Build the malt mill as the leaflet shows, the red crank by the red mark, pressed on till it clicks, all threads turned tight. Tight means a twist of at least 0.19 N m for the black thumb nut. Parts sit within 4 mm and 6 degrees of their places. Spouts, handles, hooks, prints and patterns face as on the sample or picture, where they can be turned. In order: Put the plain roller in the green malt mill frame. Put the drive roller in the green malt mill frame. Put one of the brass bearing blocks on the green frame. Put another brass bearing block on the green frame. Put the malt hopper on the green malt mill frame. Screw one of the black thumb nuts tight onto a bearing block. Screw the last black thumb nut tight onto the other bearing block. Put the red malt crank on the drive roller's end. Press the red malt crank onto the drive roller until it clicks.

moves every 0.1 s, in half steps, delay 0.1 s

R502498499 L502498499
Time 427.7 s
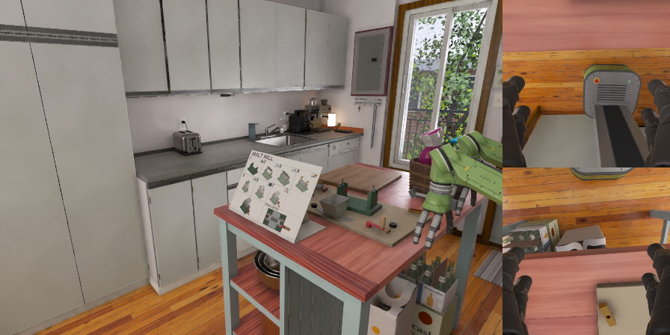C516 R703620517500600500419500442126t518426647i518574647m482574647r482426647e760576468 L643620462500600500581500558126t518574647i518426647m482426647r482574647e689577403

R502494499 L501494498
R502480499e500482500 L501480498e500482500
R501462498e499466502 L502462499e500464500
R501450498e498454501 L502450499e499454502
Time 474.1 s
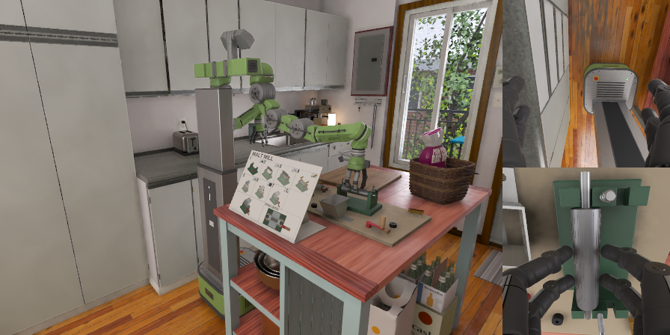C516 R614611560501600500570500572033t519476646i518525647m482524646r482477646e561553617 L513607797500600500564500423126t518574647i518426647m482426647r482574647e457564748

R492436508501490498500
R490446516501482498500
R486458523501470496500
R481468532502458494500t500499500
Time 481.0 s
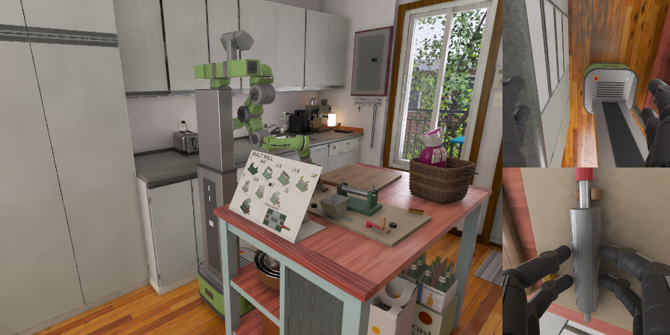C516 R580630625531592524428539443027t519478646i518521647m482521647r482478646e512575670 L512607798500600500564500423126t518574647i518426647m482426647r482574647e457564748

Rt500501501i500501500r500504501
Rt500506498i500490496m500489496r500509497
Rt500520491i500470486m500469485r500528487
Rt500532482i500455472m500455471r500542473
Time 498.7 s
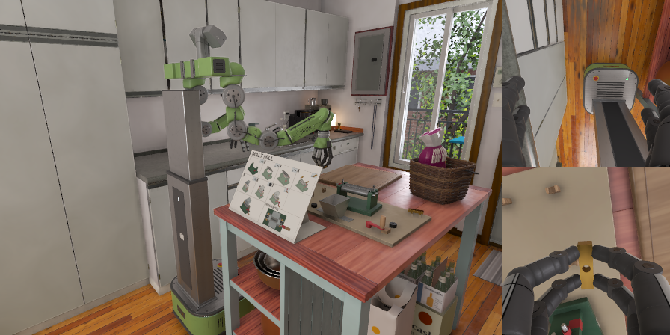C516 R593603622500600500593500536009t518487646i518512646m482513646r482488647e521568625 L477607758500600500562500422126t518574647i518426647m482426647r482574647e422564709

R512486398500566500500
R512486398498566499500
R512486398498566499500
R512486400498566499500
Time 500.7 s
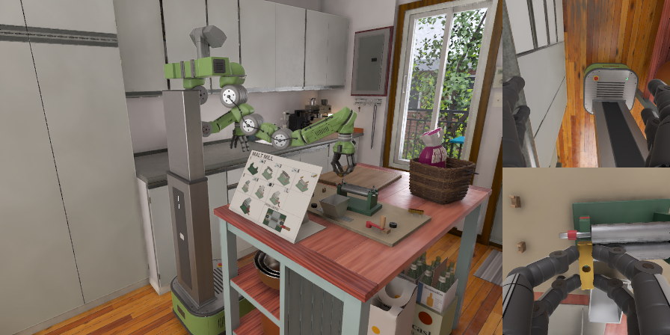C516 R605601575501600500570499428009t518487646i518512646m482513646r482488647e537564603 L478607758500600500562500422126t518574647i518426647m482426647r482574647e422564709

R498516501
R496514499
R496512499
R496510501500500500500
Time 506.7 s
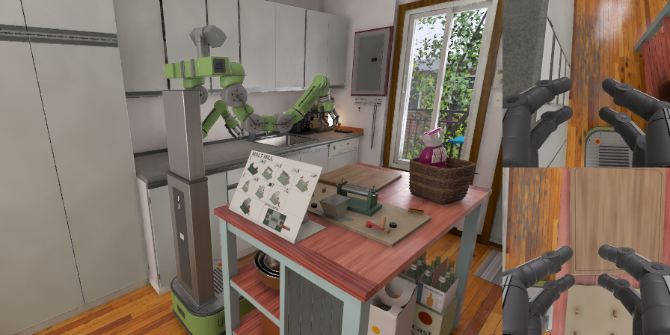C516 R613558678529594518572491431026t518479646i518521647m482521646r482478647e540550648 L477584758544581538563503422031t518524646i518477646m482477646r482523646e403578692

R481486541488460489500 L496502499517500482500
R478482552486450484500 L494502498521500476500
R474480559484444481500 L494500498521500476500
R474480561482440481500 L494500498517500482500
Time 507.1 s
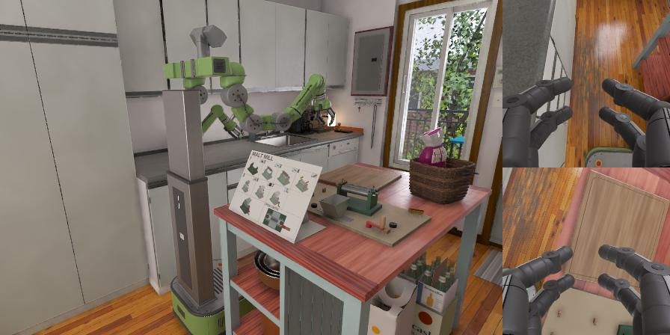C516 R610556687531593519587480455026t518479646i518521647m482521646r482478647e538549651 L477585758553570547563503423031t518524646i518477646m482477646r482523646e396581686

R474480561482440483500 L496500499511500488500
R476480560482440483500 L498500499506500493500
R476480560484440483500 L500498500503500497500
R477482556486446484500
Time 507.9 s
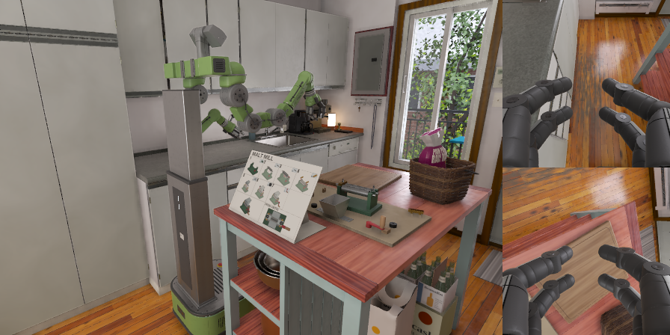C516 R602549710536590524584457534026t518479646i518521647m482521646r482478647e532544663 L477584758559562552564504423031t518524646i518477646m482477646r482523647e389581680

L499500498
hold
hold
hold
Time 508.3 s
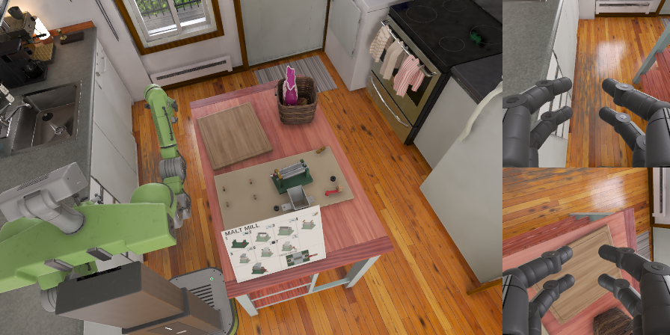C557 R383767505493590543502457590026t518479646i518521647m482521646r482478647e396762421 L288803412478562575597504525031t518524646i518477646m482477646r482523646e321799299

hold
hold
R504498497 L501500494
hold
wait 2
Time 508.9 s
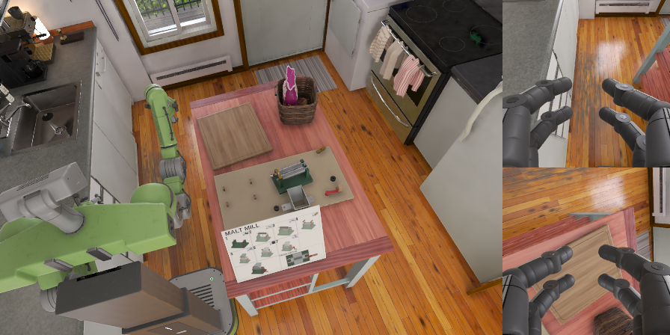C557 R383767505493590543502457590026t518479646i518521647m482521646r482478647e396762421 L288803412478562575597504525031t518524646i518477646m482477646r482523646e321799299

B498500500
B491500500
B482500500
B472500500
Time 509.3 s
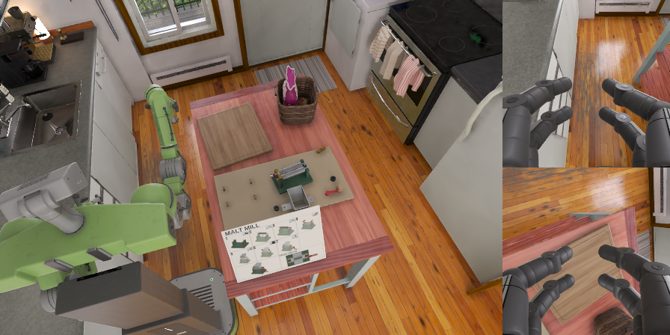C557 R384768503493590543502457590026t518479646i518521647m482521646r482478647e397762418 L288803410478563575597504525031t518524646i518477646m482477646r482523646e322799295

B462500499
B453499499
B446499499
L501498496 B441499500
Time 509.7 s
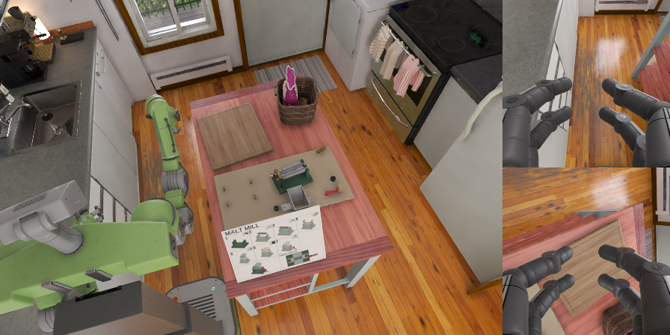C557 R388767487493590543502457590026t518479646i518521647m482521646r482478647e401762405 L292803393478562575597504525031t518524646i518477646m482477646r482523646e325798282

B436500500
B433500500
B430500499
B429499499
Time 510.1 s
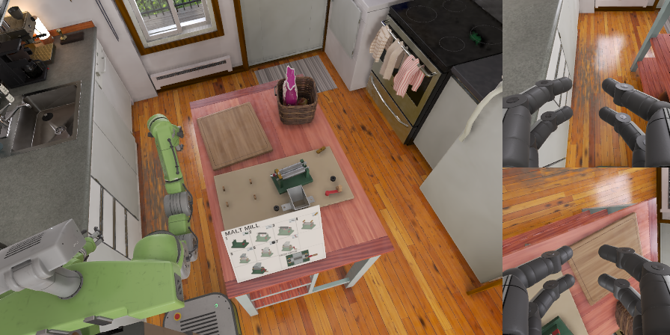C557 R396767457493590543502457590026t518479646i518521647m482521646r482478647e409762373 L300803364478562575597504525031t518524646i518477646m482477646r482523646e333799250

B429499499
B430500500
B434500500
B439500499
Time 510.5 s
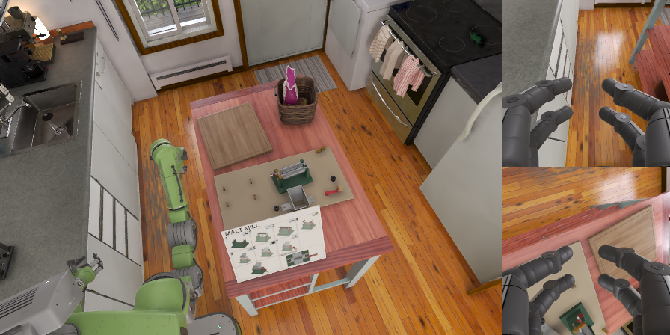C557 R403767427493590543503457590026t518479646i518521647m482521646r482478647e416762344 L308802334478562575597504525031t518524646i518477646m482477646r482523646e340799222

B444499499
B451499500
B459499500
B468500500
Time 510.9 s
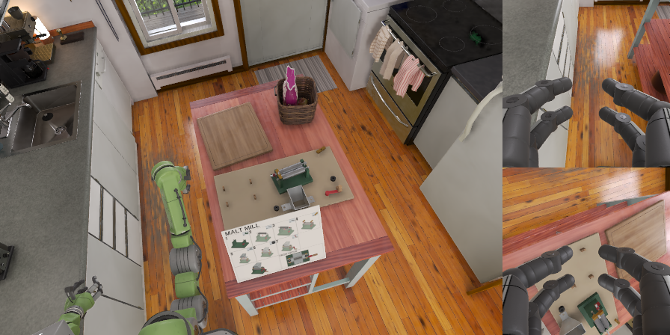C557 R409767407493590543503457590026t518479646i518521647m482521646r482478647e421762324 L313802314478562575597504525031t518524646i518477646m482477646r482523646e345799202

B477500500
B487500500
hold
B499498500
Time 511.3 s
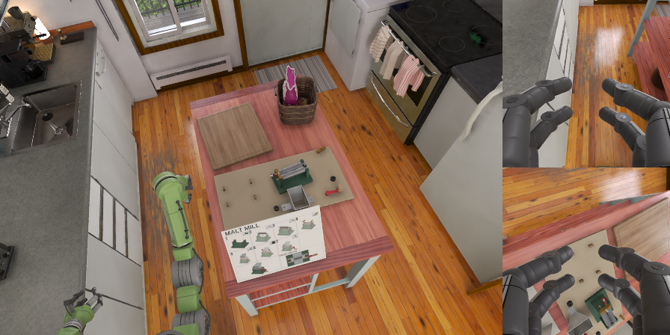C557 R410767400493590544503457590026t518479646i518521647m482521646r482478647e423762317 L314802307478562575597504525031t518524646i518477646m482477646r482523646e347799195

B500495500
B500491500
B500488500
B500485500
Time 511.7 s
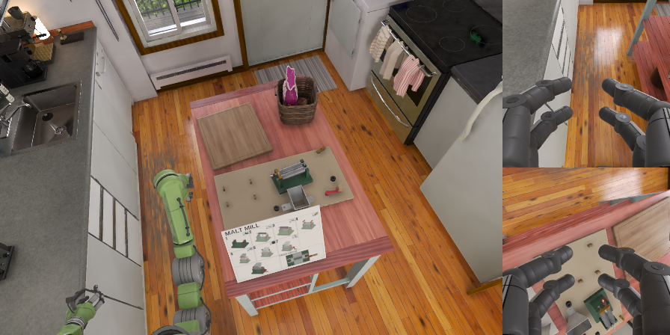C557 R412768402494590543503457590026t518479646i518521647m482521646r482478647e425762318 L316803309478562575597504525031t518524646i518477646m482477646r482523646e348799196

B500482500
B500479500
B500477500
B500474500
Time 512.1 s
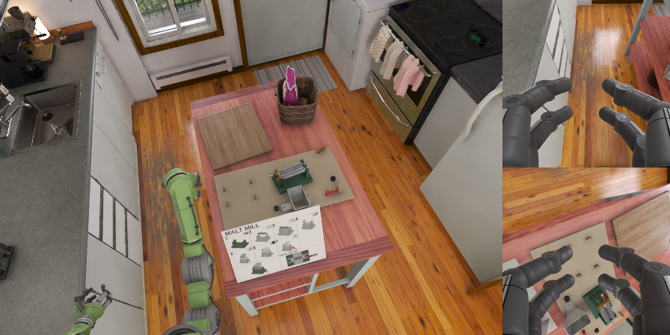C557 R421767404493590543503457590026t518479646i518521647m482521646r482478647e434762320 L325803311478562575597504525031t518524646i518477646m482477646r482523646e358799198

B500470500
B500467500
B500465500
B500462500
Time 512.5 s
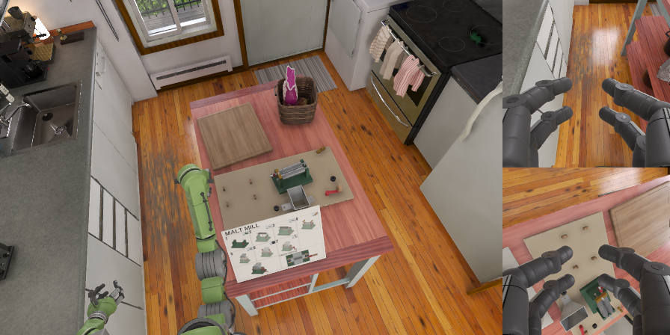C557 R434767407493590543503457590026t518479646i518521647m482521646r482478647e447762323 L338803314478562575597504525031t518524646i518477646m482477646r482523646e371799201

B500459501
B500457501
B500455500
B500452500
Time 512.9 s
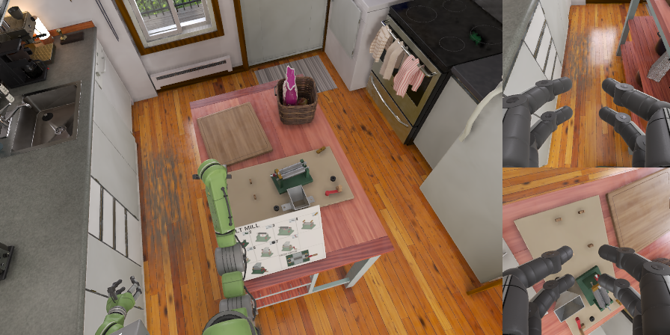C557 R449767411493590543503457590026t518479646i518521647m482521646r482478647e460762326 L353803318478562575597504525031t518524646i518477646m482477646r482523647e384799204

B500449500
B500447501
B500446500
B500444500
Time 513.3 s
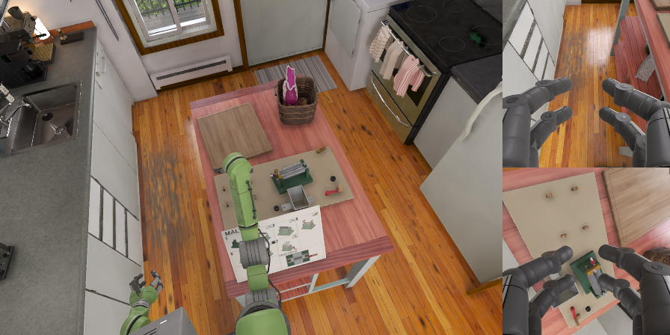C557 R473767416493590543502457590026t518479646i518521647m482521646r482478647e486762332 L377803323478562575597504525031t518524646i518477646m482477646r482523647e410799210

B500442500
B500440501
B500438501
B500436500
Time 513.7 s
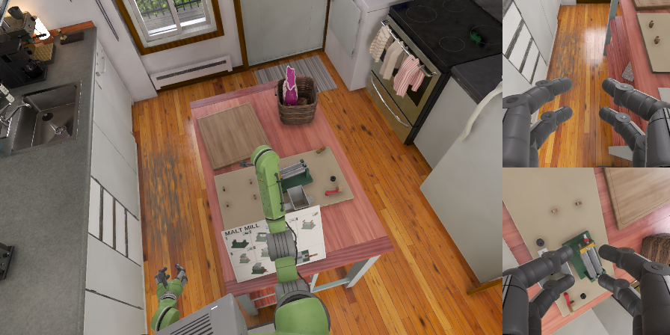C557 R497767422493590543502457590026t518479646i518521647m482521646r482478647e510762338 L401803329478562575597504525031t518524646i518477646m482477646r482523646e435799216

B500435500
B500434500
B500433501
B500432501
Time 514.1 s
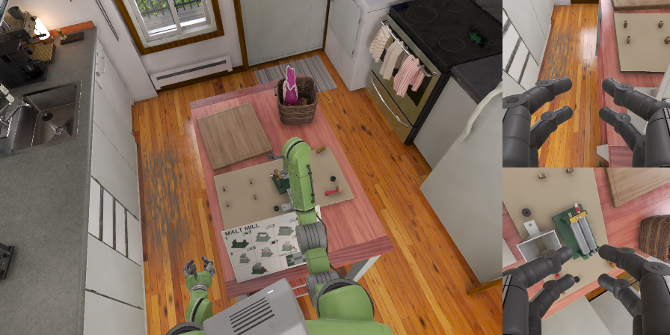C557 R524767429493590543502457590026t518479646i518521647m482521646r482478647e537762345 L428803336478562575597504525031t518524646i518477646m482477646r482523646e461799222

B500430501
B500430500
B500429500
B500429500
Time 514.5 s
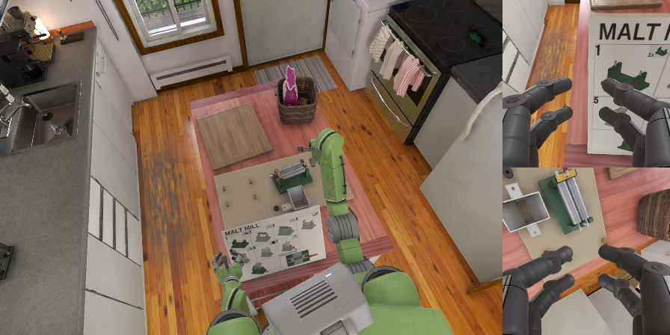C557 R552767436493590543502457590026t518479646i518521647m482521646r482478647e566762352 L457803342478562575597504525031t518524646i518477646m482477646r482523646e490799229

B500429501
B500429501
R499498496 B500429500
B500429500
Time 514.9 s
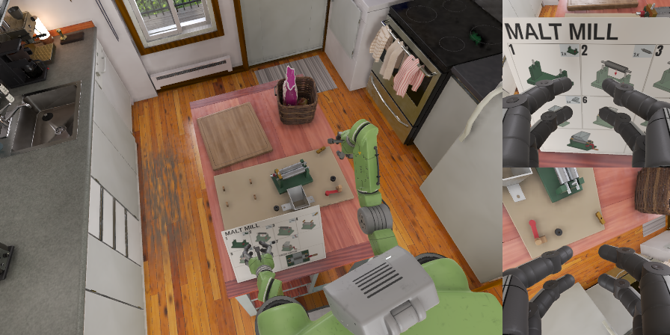C557 R581767443493590543502457590026t518479646i518521647m482521646r482478647e595762359 L486803349477562575597504526031t518524646i518477646m482477646r482523646e520799237

B500429500
B500429501
B500430501
B500430500
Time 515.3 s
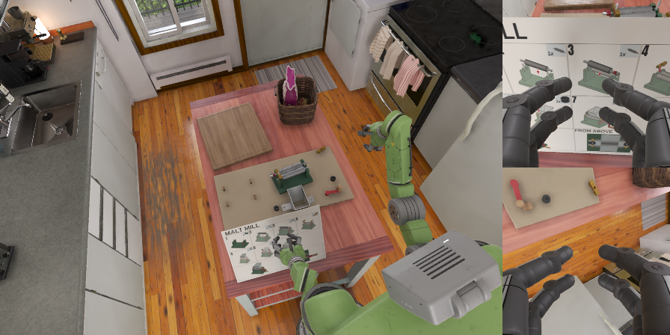C557 R607767449493590543502457590026t518479646i518521647m482521646r482478647e617762365 L511803356477562575597504526031t518524646i518477646m482477646r482523646e541799242

B500431500
B500432500
B500434501
B500434501
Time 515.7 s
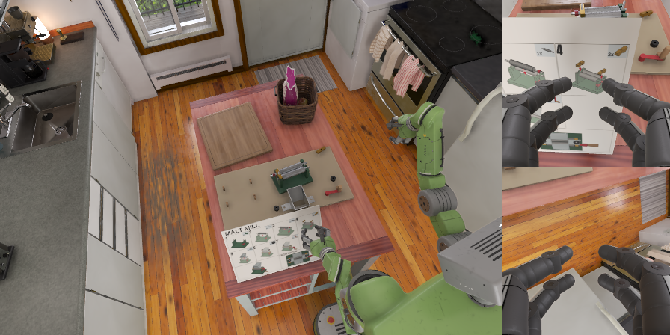C557 R635767456493590543502457590026t518479646i518521647m482521646r482478647e645762372 L540803363477562575597504526031t518524646i518477646m482477646r482523646e570799249

B500435501
B500437500
B500439500
B500440500
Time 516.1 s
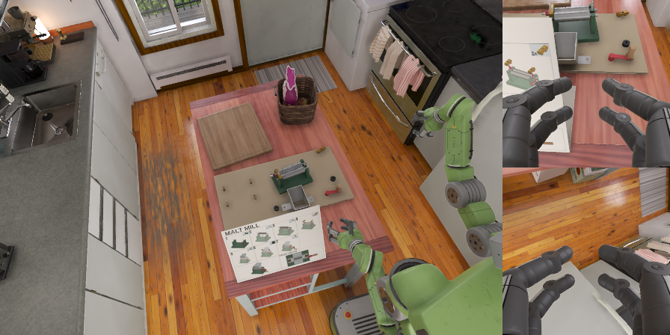C557 R661767463493590543502457590026t518479646i518521647m482521646r482478647e671762378 L566803369477562575596504526031t518524646i518477646m482477646r482523646e596799255

B500442500
B500444500
B500447501
B500448501
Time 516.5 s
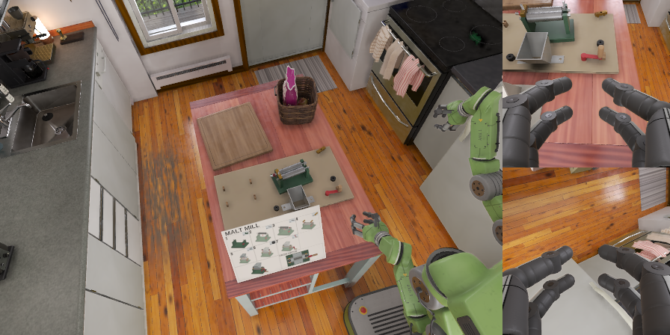C557 R687767470493590543502457590026t518479646i518521647m482521646r482478647e700762386 L592803376477562575596504526031t518524646i518477646m482477646r482523646e626799263

B500450500
B500453500
B500455500
B500458501
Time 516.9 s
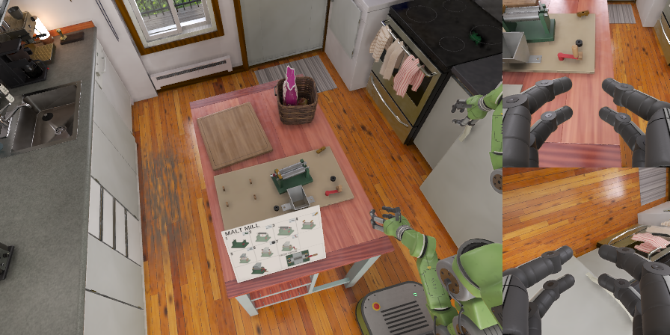C557 R706767474493590543502457590026t518479646i518521647m482521646r482478647e720762391 L611803380477562575596504526031t518524646i518477646m482477646r482523646e645799268

B500460500
B500463500
B500465500
B500468501
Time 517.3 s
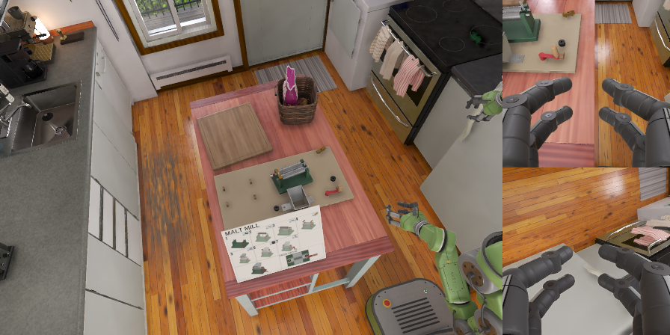C557 R720767478493590543502457590026t518479646i518521647m482521646r482478647e732762394 L625803384477562575596504526031t518524646i518477646m482477646r482523647e657799271

B500472500
B500474500
B500477500
B500480500
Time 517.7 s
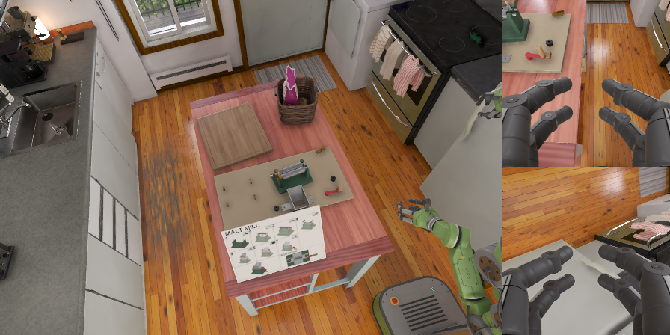C557 R732767481493590543501457590026t518479646i518521647m482521646r482478647e746762397 L638803387477562575596504526031t518524646i518477646m482477646r482523646e672799274

B500484500
B500487500
B500489500
B500492500
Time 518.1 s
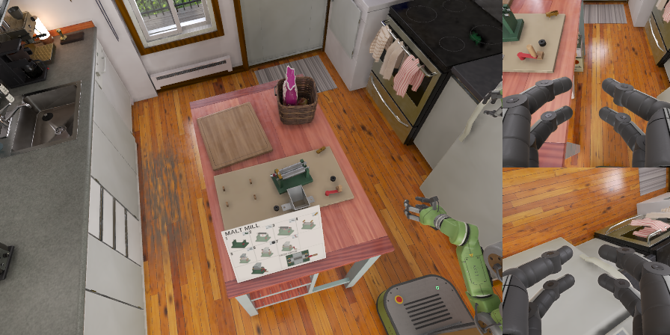C557 R738767483493590543502457590026t518479646i518521647m482521646r482478647e751762399 L643803388477562575596504526031t518524646i518477646m482477646r482523647e676799275

hold
B502499500
B508500500
B518501501
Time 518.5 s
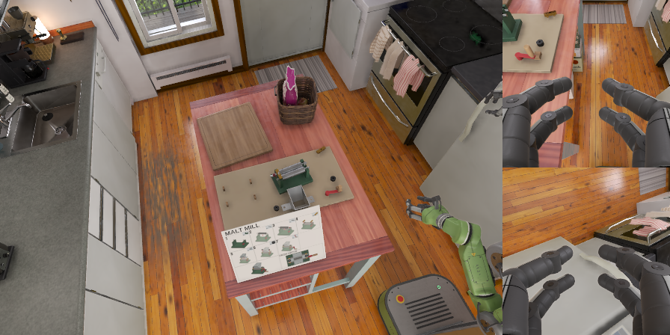C557 R739767483493590543502457590026t518479646i518521647m482521646r482478647e753762400 L644802389477562575596504526031t518524646i518477646m482477646r482523646e678799277

B528503501
B538503501
B545503500
B551503500
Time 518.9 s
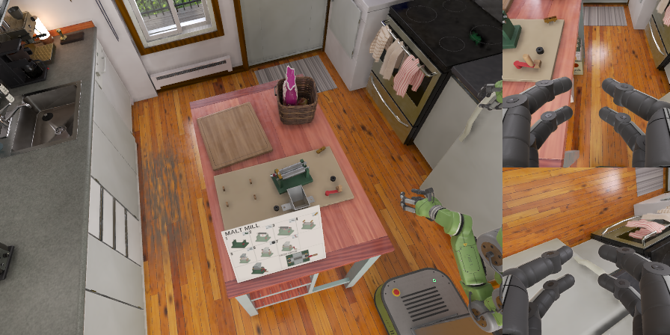C557 R734767497492590543501457590026t518479646i518521647m482521646r482478647e748762414 L639802403477562575596504526031t518524646i518477646m482477646r482523646e673799291

B553504501
B553504501
B551504501
B547504501
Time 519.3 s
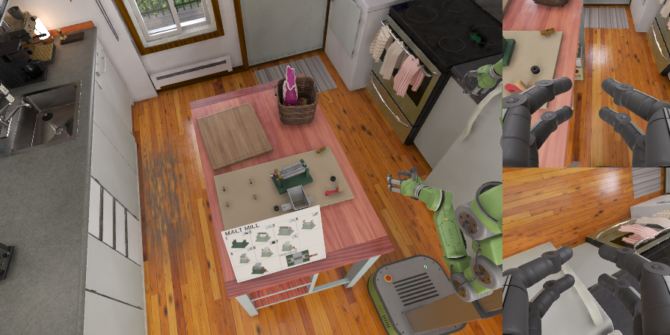C557 R727768517493590543501457590026t518479646i518521647m482521646r482478647e742762430 L633803423477563575596504527031t518524646i518477646m482477646r482523646e668799307

B541504501
B533503500
B523501500
B513500500
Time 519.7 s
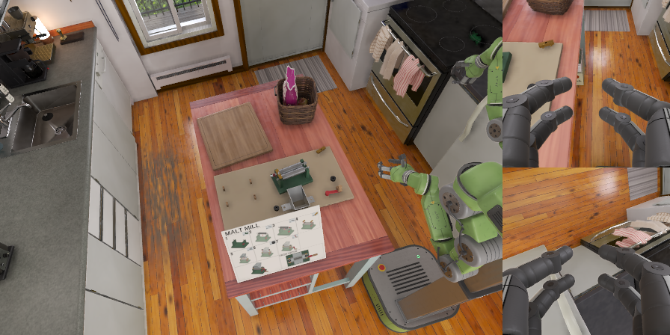C557 R720768534493590543501457590026t518479646i518521647m482521646r482478647e736762449 L626803439477563574596504527031t518524646i518477646m482477646r482523646e662799325

hold
hold
B500500500
B502501500
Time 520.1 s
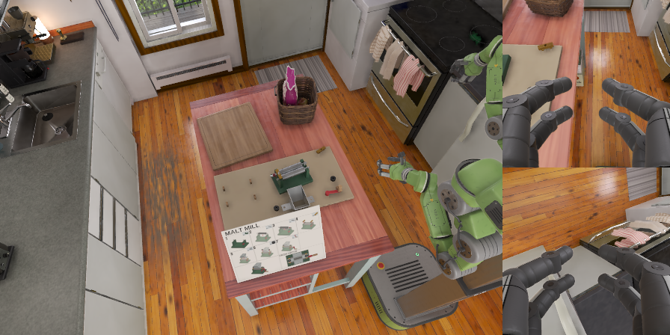C557 R721767533492590543501457590026t518479646i518521647m482521646r482478647e735762450 L627802438476562575596504527031t518524646i518477646m482477646r482523646e662799326

B504501500
B506501500
B507500500
B507500500
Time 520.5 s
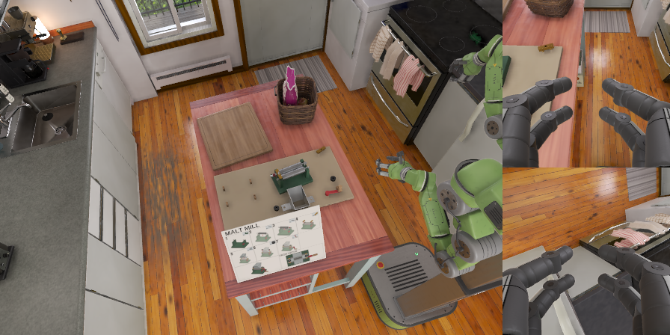C557 R720767536492590543501457590026t518479646i518521647m482521646r482478647e734762452 L625803441477562575596504527031t518524646i518477646m482477646r482523646e661799329

B507500500
B507501501
B508501501
B509501500
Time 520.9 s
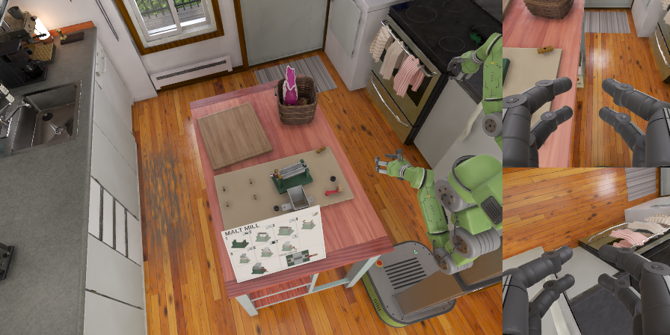C557 R719767538492590543501457590026t518479646i518521647m482521646r482478647e733762455 L625803444476562575596504527031t518524646i518477646m482477646r482523647e660799331

B510501500
B510501500
B511501500
B511500500
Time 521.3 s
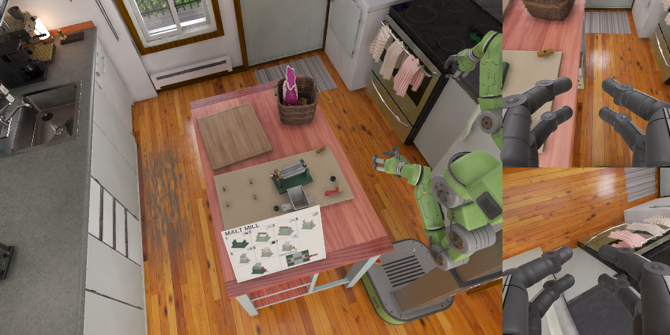C557 R717767543492590543501457590026t518479646i518521647m482521646r482478647e732762459 L623803448477562575596504527031t518524646i518477646m482477646r482523646e658799336

B511500500
B511501500
B511501500
B511501500
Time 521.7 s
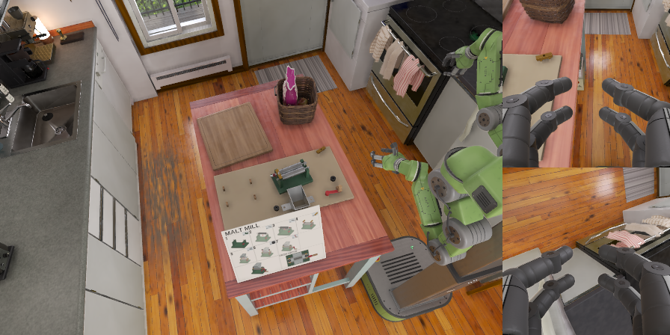C557 R716767547492590543501457590026t518479646i518521647m482521646r482478647e730762464 L622803452476562575596504527031t518524646i518477646m482477646r482523646e657799340

B511501500
B511501500
B510501501
B510501501
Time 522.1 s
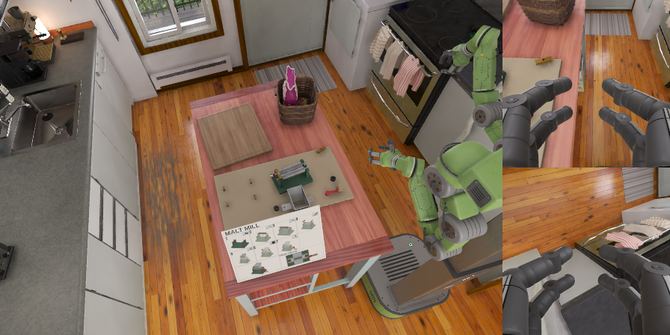C557 R714767552492590543501457590026t518479646i518521647m482521646r482478647e729762468 L620803457476562575596504527031t518524646i518477646m482477646r482523646e655799344

B510501500
B509500500
B508500500
B508500500
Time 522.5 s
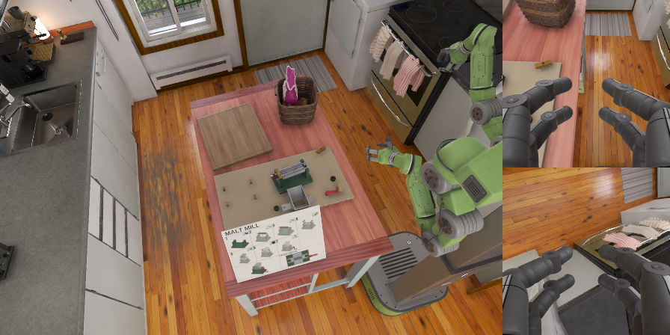C557 R713767555492590543501457590026t518479646i518521647m482521646r482478647e728762472 L619803460476562575596504527031t518524646i518477646m482477646r482523646e654799348

B507501500
B506501500
B505501500
B505500500
